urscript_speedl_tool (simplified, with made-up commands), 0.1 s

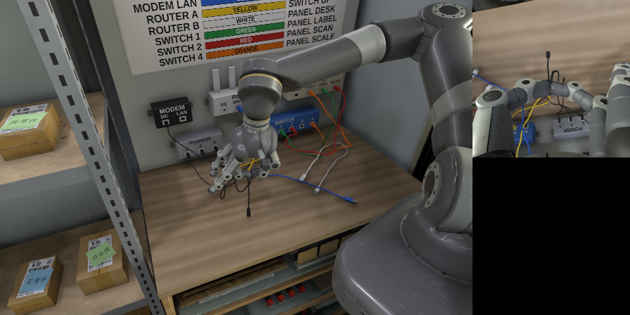R 16 504 601, -9 99 13, -98 -7 -16, 0, tips 0 -11 158, 30 103 173, 0 7 159, -30 94 176. Base. Camera 711, -2 59 81, 100 4 0

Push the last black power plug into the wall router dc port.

speedl(in_tool([0.000, 0.000, 0.000, 0.00, 0.00, 0.00]), a=5)
rq_move(255)
set_thumb([0.000, 0.000, 0.000])
set_index([0.000, 0.000, 0.000])
set_middle([0.000, 0.000, 0.000])
set_ring([0.000, 0.000, 0.000])
set_base([0.000, 0.000, 0.00])
